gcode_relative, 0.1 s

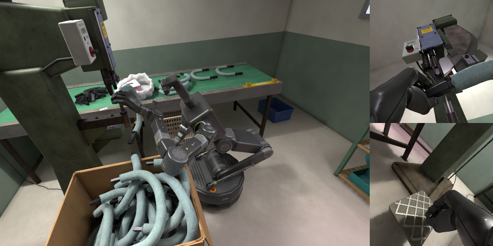R 504 -126 167, 16 7 -98, 90 40 17, 0, tips 15 41 124, 21 51 126, 4 50 125, -13 51 122, -28 53 110. L 594 79 1093, 92 -40 -3, -8 -13 -99, 14, tips 15 -31 124, 19 -60 125, 3 -62 125, -13 -64 121, -28 -58 109. Base. Camera 403 978 1494, -15 -81 -57, -97 22 -7

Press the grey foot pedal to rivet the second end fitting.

T2 G91 G1 X-0.1 Y0.1 Z-0.7 A0.0 B0.0 C0.0 S0.0
